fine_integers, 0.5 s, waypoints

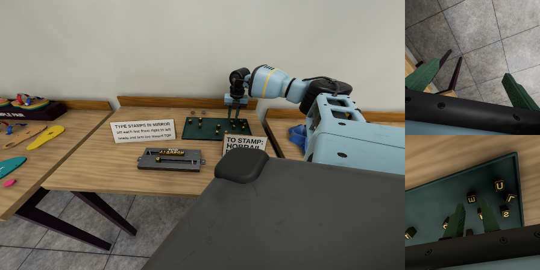R 408 -653 58, 1 -1 -100, -87 -49 0, 27. L 419 285 313, 0 0 -100, 0 100 0, 110. Base. Head -52 41. Camera 161 -67 468, 46 -59 -66, -79 -61 0
40753,-65340,5832,27070,-15897,160,2709,41865,28476,31321,21,-31386,-32,11000,0,0,0,-9132,7218

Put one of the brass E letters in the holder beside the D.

40753,-65340,3432,27076,-15884,161,2709,41894,28528,31255,20,-31418,47,11000,-1,-3,-2,-9112,7213
